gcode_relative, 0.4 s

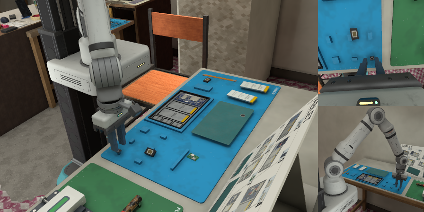R 430 -303 35, 0 0 -100, 5 -100 0, 22. Base. Camera 944 -749 568, -53 66 -53, 80 60 -6

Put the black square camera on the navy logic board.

G91 G1 X-0.1 Y-2.0 Z-0.9
